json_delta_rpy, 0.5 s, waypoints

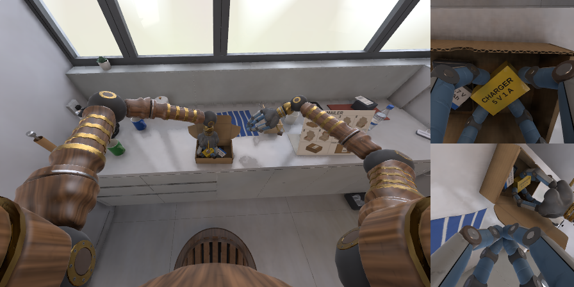R 738 -218 187, 0 77 -64, 34 60 73, 3, tips 0 -10 180, 11 1 181, 0 13 180, -11 1 181. L 665 48 44, -1 7 -100, -73 68 5, 69, tips 0 45 178, 39 0 178, 0 -43 178, -25 0 178. Base. Head 0 52. Camera 112 -3 826, 62 0 -79, 0 -100 0

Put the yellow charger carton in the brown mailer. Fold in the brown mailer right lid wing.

{"right": {"position": {"x": 47.7, "y": 52.6, "z": -38.0}, "rotation": {"roll": -0.1, "pitch": 0.1, "yaw": -0.1}, "grip": 0.00, "thumb": {"thumb_x": 0.0, "thumb_y": 5.1, "thumb_z": -2.9}, "index": {"index_x": -7.0, "index_y": 1.0, "index_z": -4.0}, "middle": {"middle_x": 0.1, "middle_y": -7.5, "middle_z": -4.0}, "ring": {"ring_x": 6.8, "ring_y": 2.1, "ring_z": -4.2}}, "left": {"position": {"x": 1.3, "y": 0.7, "z": -19.9}, "rotation": {"roll": -0.1, "pitch": -0.1, "yaw": 0.0}, "grip": 0.28, "thumb": {"thumb_x": 0.0, "thumb_y": -14.5, "thumb_z": -5.5}, "index": {"index_x": -21.3, "index_y": 0.2, "index_z": -9.4}, "middle": {"middle_x": 0.5, "middle_y": 23.0, "middle_z": -9.0}, "ring": {"ring_x": 18.1, "ring_y": -0.2, "ring_z": -9.1}}, "base": {"forward": 0.2, "left": -0.9, "turn_left": 0.0}}
